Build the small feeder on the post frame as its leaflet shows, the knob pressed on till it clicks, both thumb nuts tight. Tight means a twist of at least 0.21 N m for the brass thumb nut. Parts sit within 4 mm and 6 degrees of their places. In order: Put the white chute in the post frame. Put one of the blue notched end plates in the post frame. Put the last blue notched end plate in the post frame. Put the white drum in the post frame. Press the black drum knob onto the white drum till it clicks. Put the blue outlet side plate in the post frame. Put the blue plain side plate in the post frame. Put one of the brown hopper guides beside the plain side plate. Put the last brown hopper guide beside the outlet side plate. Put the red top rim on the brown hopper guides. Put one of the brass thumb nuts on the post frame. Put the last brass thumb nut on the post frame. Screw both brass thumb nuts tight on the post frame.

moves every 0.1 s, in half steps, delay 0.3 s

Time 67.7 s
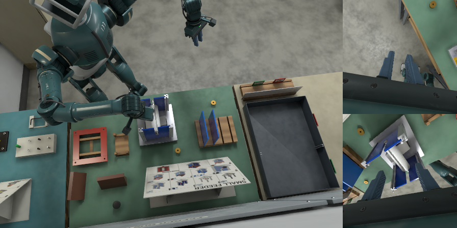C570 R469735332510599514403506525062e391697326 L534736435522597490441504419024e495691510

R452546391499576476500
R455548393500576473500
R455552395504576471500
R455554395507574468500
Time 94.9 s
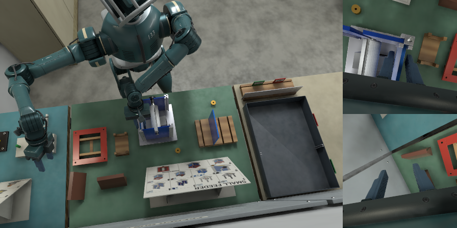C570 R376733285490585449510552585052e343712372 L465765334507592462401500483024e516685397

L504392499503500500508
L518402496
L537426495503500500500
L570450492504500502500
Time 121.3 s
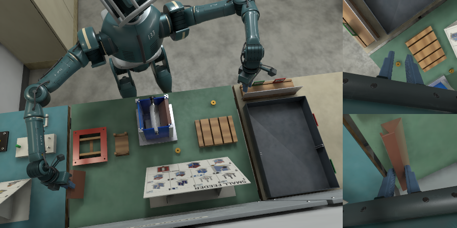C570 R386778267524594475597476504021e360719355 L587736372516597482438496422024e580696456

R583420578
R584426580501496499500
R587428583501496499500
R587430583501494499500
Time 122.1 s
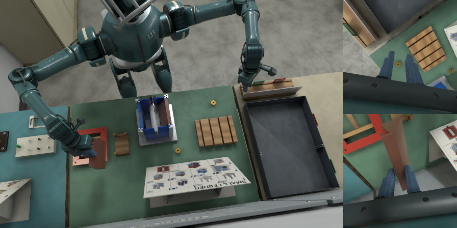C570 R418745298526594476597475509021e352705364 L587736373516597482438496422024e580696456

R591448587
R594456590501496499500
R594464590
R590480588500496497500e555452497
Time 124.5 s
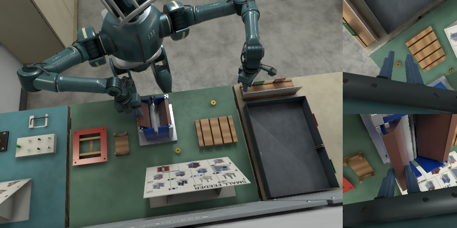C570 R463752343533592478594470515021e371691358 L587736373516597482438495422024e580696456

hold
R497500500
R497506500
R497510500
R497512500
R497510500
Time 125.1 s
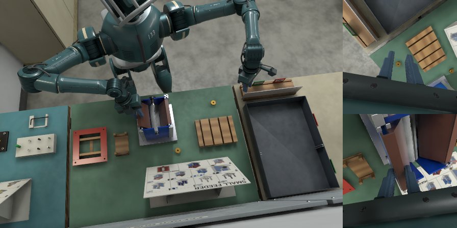C570 R463754343533592479594470515021e371692357 L587736373516597482438495422024e580696456

R497512500
R497512500
R497512500
R497510500
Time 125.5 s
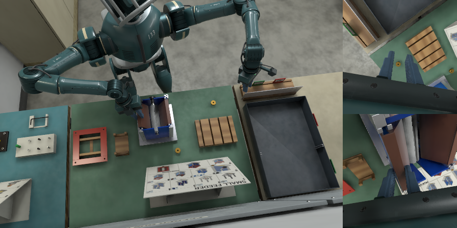C570 R463756343533592479594470515021e371693357 L587736373516597482438495422024e580696456

R499510501499500501500
hold
R499502501
hold
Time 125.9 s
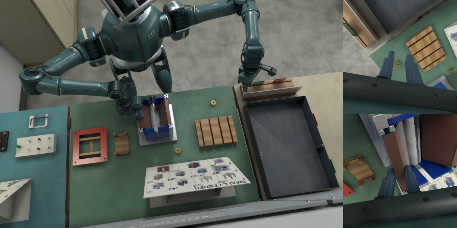C570 R463758343533592479594470515021e372693356 L587736373516597482438495422024e580696456

hold
R500498500500500500500
hold
hold
hold
R500500500500500500517
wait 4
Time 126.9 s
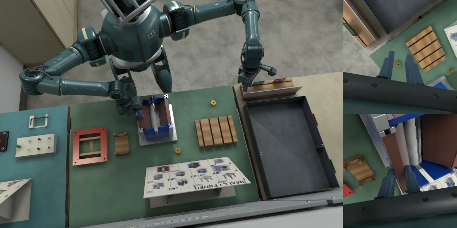C570 R463759343533592478594470515023e372694356 L587736373516597482438495422024e580696456

hold
R494474503501500501500
R489446505500496503500
R483430505496482507500
R476436504494464511518
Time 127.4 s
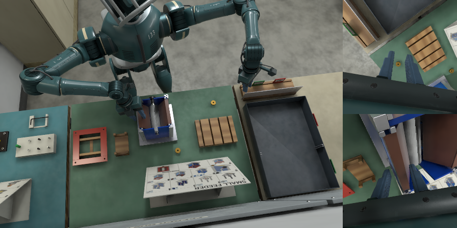C570 R463759343533592478594470515038e372694356 L587736373516597482438495422024e580696456

R463454493491446517500
R452476485490432521500e470514509
R450496479491424522500e474520505
R454508478491422520500e479524501
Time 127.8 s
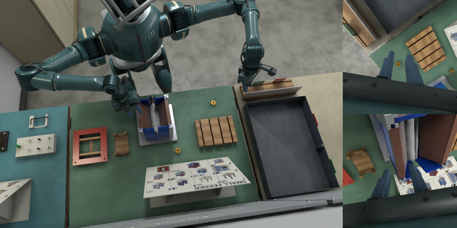C570 R460747344531593480593475528039e368692359 L587736373516597482438495422024e580696456

R459518478493422518500
R462522478494422517500
R467524479495422515500
R469524479495422513500
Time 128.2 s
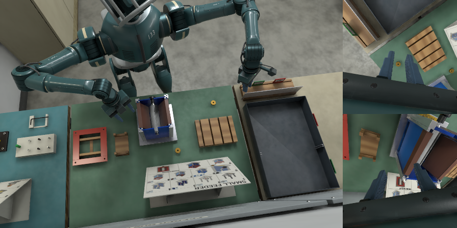C570 R450745340525596488569490571056e362696360 L587736373516597482438495422024e580696456

R471526481497420511500e497518494
R471528481498420510500e502516493
R471528481500420508500e499518493
R471528481501420504500e499520493
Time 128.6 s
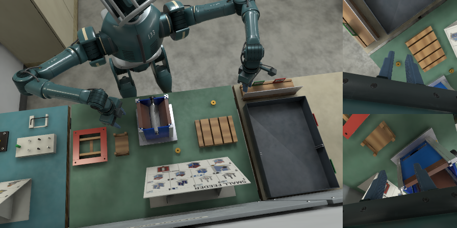C570 R443749336519598497521499598056e361701359 L587736373516597482438495422024e580696456

R469530482503420503500e499522493
R466534482503420503500e500518494
R465536481504420502500
R462538478507420499500
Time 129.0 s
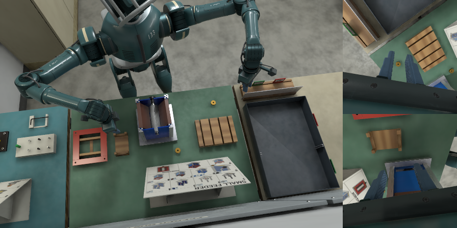C570 R436755332512599506465499594056e361705357 L587736373516597482438495422024e580696456

R457542475509420497500
R451548475509420495500
R444558473510422493500
R441564470510424493500e497522497
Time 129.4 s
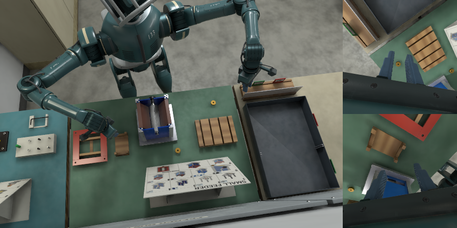C570 R429762328505599515419495559056e361710356 L587736373516597482438495422024e580696456

R447562473509438495500
R458552479507452496500
R475532488504474496500
R493510496501490499500
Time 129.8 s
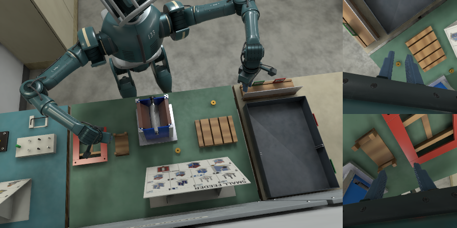C570 R418774322499597523400497507056e360716355 L587736373516597482438495422024e580696456

hold
hold
R500500500
hold
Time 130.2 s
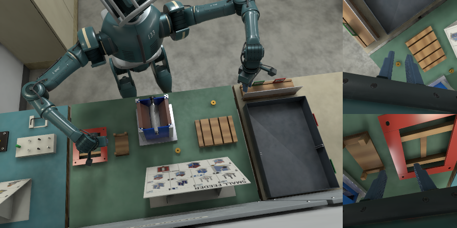C570 R412781319496596526401500485056e360718355 L587736373516597482438495422024e580696456

R500512503
R498534510499502499500
R498554516
R497564517499502499500
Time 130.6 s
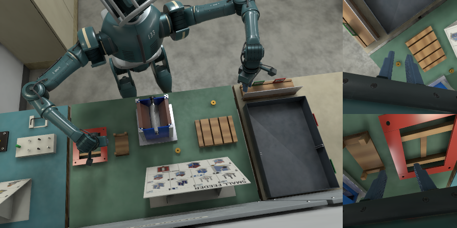C570 R412781319495596526401499485056e360718355 L587736373516597482438495422024e580696456

R497560517
R498548513
R500530508
R500514503
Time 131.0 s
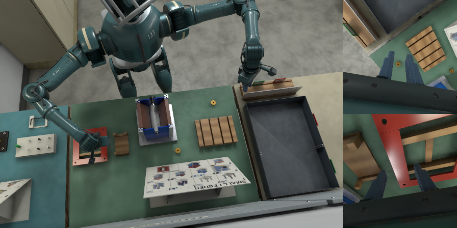C570 R412793322496597525401500486056e358722355 L587736373516597482438495422024e580696456

hold
hold
R500498500500500500460
R500498500500500500460
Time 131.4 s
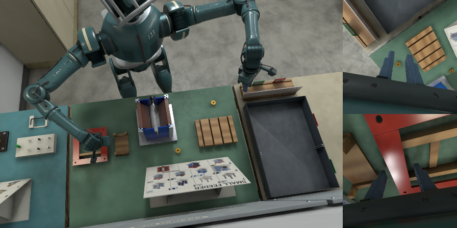C570 R412798324496597525401500486056e358724355 L587736373516597482438495422024e580696456

R500500500500500500460
R500500500500500500460
R500500500500500500464
hold
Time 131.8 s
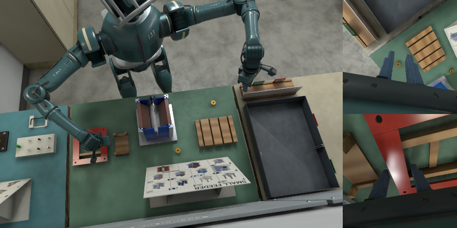C570 R412798324496597525401500486040e358724355 L587736373516597482438495422024e580696456

hold
hold
R503472500
R507440502
R522408506e500466503
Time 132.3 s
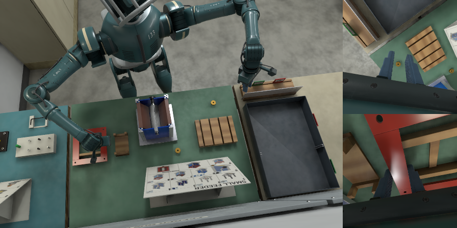C570 R412798324496597525401500486031e358724355 L587736373516597482438495422024e580696456

R541394514e514458495
R560392520e529456487
R574398526e540458481
R583406532500498500500e549460478
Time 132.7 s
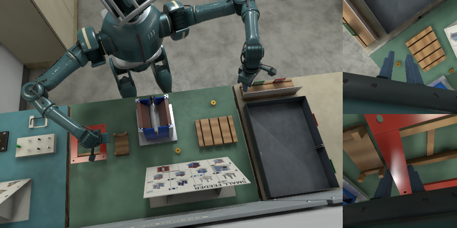C570 R415784325497597525401500487031e357721356 L587736373516597482438495422024e580696456

R587412536e559458477
R588418540e561456480
R592420545e568454482
R592426550501498501500e572454486
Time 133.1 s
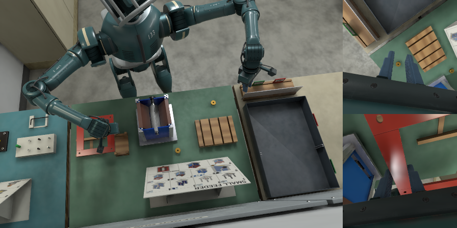C570 R430763330497597525401500486031e365712353 L587736373516597482438496422024e580696456

R592432556e574456490
R595444562e577460493
R599456566e582464496
R603478565e592474498
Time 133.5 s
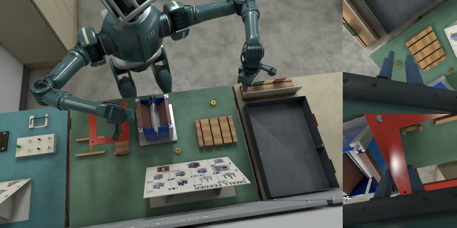C570 R449748340496597525401499485031e379702349 L587736373516597482438496422024e580696456

R610496561e598482501
R605516549e596494502
R592528539e585504502
R560538523501500499500e555512500
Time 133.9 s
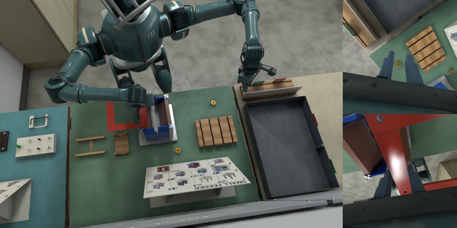C570 R470740353495597525401499485031e396695348 L587736373516597482438496422024e580696456

R531538509
R508524500 L500500500
hold
hold
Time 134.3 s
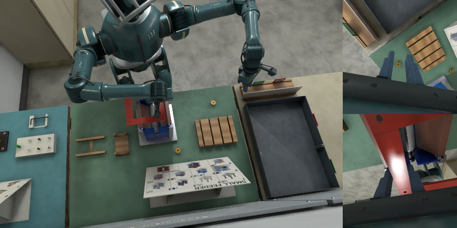C570 R487746361496597526401500485031e414695349 L587736373516597482438495422024e580696456

R500500500
R501500499
R513504490
R526508481499500501500
R533510477
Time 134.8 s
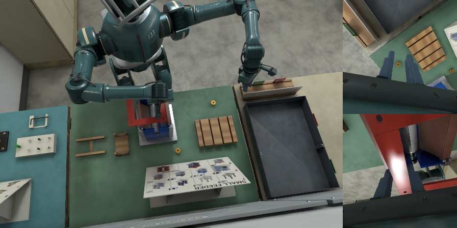C570 R487748361496597526401500485031e415696348 L587736373516597482438495422024e580696456

R535510475
R527512482
R519514488
R510510493
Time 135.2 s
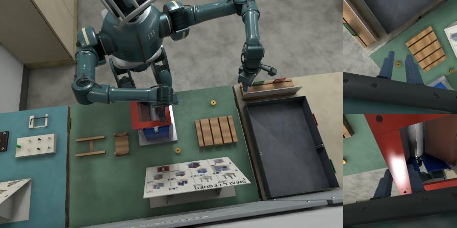C570 R493750357496597525401500485031e420698348 L587736373516597482438495422024e580696456

hold
hold
hold
R499500501
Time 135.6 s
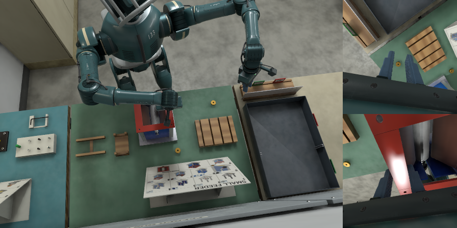C570 R496752354496597525401500485031e424700349 L587736373516597482438496422024e580696456

R499506501
R500510500500502500500
R500512500
R500510500
R500510500
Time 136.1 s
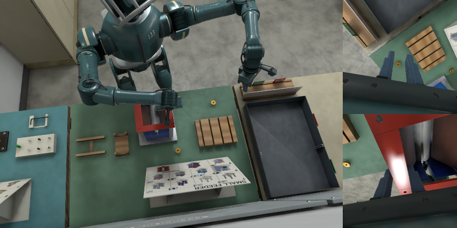C570 R496753355496597525401500485031e424700349 L587736373516597482438495422024e580696456

R500512500
R499512501
R499508501
hold
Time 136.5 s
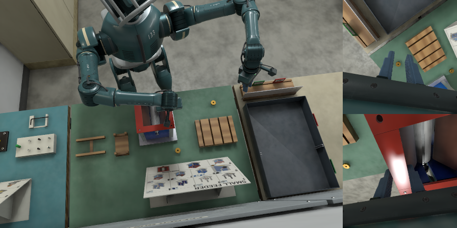C570 R496755354496597525401500485031e424701348 L587736373516597482438495422024e580696456

R500504500
hold
hold
R500500500
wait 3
R500500500500500500517
hold
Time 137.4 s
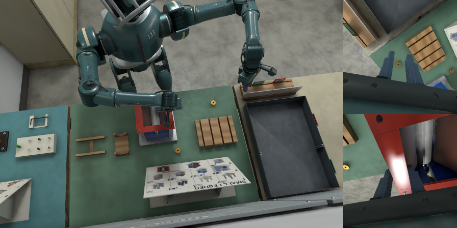C570 R496756354496597525401500485031e424702348 L587736373516597482438495422024e580696456

hold
hold
hold
hold
hold
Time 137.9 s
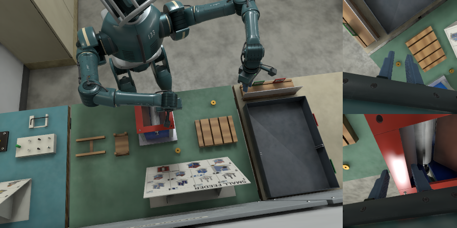C570 R496756354497597525401500485048e424702348 L587736373516597482438495422024e580696456

hold
R500474500
R497448500500502500500
R492428500497512503500
R479424495491528505500
R451422492487548507500
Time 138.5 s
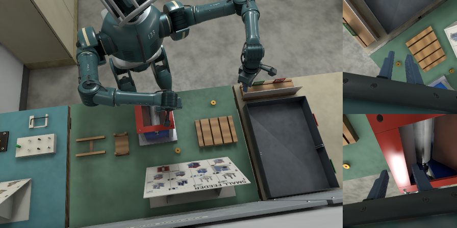C570 R496753354497597525401500486048e424701348 L587736373516597482438495422024e580696456

R425426488483562508500e419434519
R410438487480572508500e403436523
R410456489481574507500e403448526
R414478488482576504500e405464528
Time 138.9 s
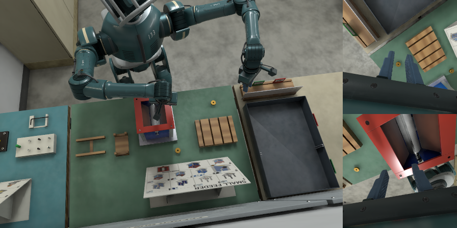C570 R489737353499598519401497511048e418693351 L587736373516597482438495422024e580696456

R415490490482576501500e407472530
R417500491482576498500e409482532
R415504490483576494500e407488533
R411512488485576493500e404498536
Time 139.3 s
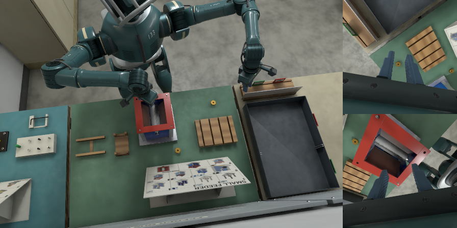C570 R471729351502600504421499561048e398681356 L587736373516597482438495422024e580696456

R407516487485576490500
R398522486486574488500
R394522488488568487500
R405520491490554487500e407564528
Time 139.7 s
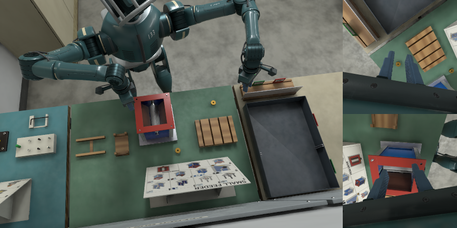C570 R453731349506599490464511593048e378679363 L587736373516597482438495422024e580696456

R428516491492538491500
R462510495496520496500
R487502498500508500500
hold
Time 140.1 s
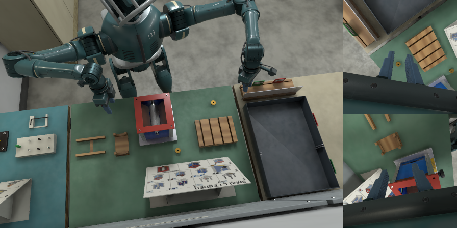C570 R432735347509597479509520597048e356688370 L587736373516597482438495422024e580696456

hold
hold
B499502499
B498506497
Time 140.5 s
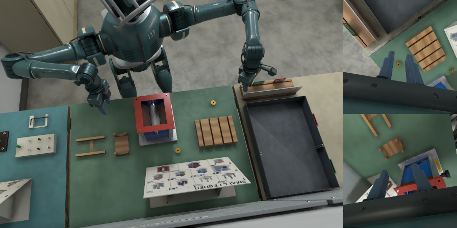C570 R429736346508597478515521597048e352692372 L587736373516597482438495422024e580696456

B496510495
B495514493
B493518492
B492523490
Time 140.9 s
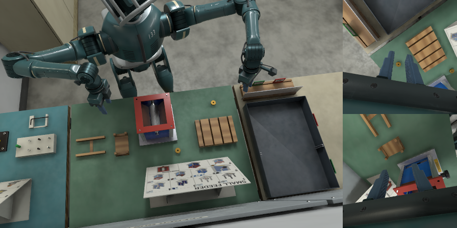C570 R430736347508597478515521597048e352692373 L587736373516597482437496422024e581696456

B491526488
B490529486
B489532485
B488534484
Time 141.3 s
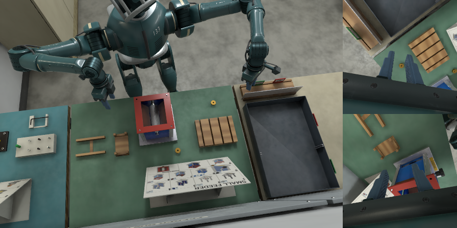C570 R434736354508597477518521596048e356692380 L592736375516597481436496424024e587696459

B487537483
B487538482
B486540481
B486540481
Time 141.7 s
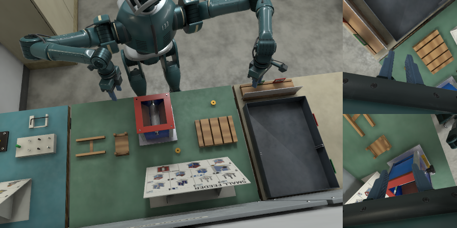C570 R440736364507597477522521595048e364692393 L599736378515597481432496427024e597696462

B486540481
B486540481
B487539482
B487538482
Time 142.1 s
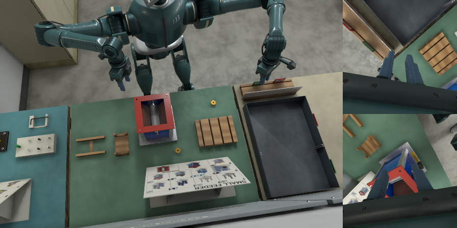C570 R449736376505597477527521594048e374692409 L608736382514597480428496430024e611696465

B487536483
B488534484
B489532485
B490529486
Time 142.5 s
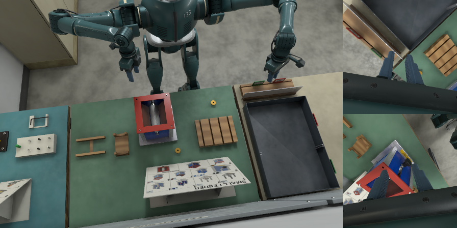C570 R458736387504597476532521592048e385692425 L617736385512597479425495434024e624696468

B490526487
B492522489
B493519491
B495515494
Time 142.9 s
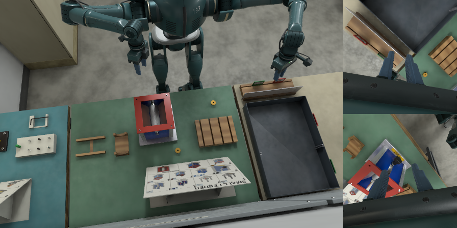C570 R466736396503597476536521591048e395692437 L625736387511597479422495438024e636696469

B496511495
B498506497
hold
hold
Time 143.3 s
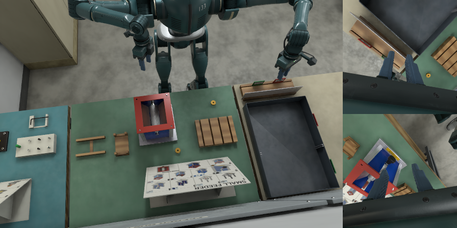C570 R470736401502597476538521590048e401692445 L629736388511597478420495440024e643696470

hold
hold
hold
E488499
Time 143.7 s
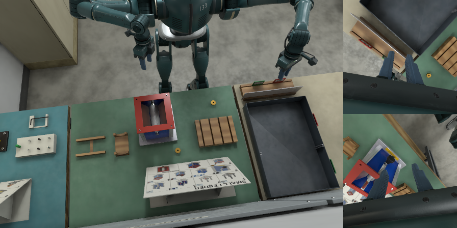C570 R470736402502597476538521590048e402692446 L629736388511597478420495440024e644696470

E462498
E428496
E399494
E386493
E393493
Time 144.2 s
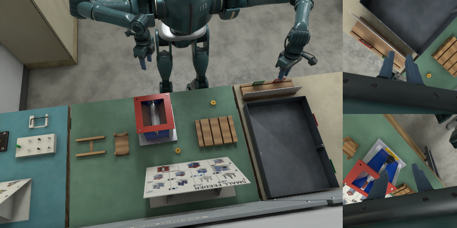C570 R471736402502597476538521590048e402692446 L630736388511597478420495440024e644696470

E419495
hold
hold
hold
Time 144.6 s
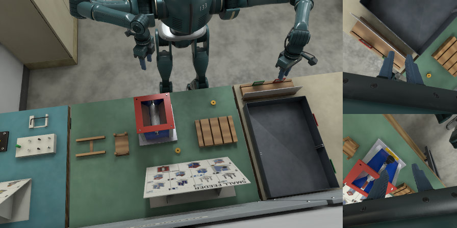C570 R471736402502597476538521590048e402692446 L630736388511597478420495440024e644696470

hold
hold
hold
hold
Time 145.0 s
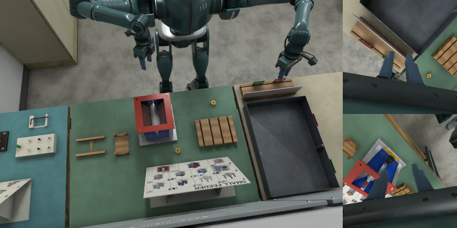C570 R471736402502597476538521590048e402692446 L630736388511597478420495440024e644696470

R524512494502500500504
R549526488
R577542480504500502500
R594552476506500501500
R604556475508500499500e596466426
R604556475508498499500e603476429
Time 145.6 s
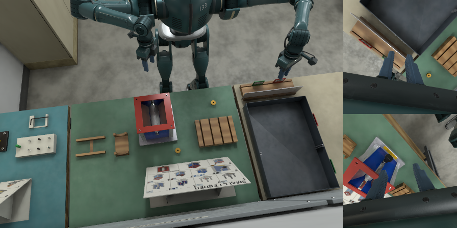C570 R475738401502597477538520590052e405690443 L629736388511597478420496440024e644696470

R606558475508498499500
R606558475510500499500
R606556475510500499500
R606556475510498499500
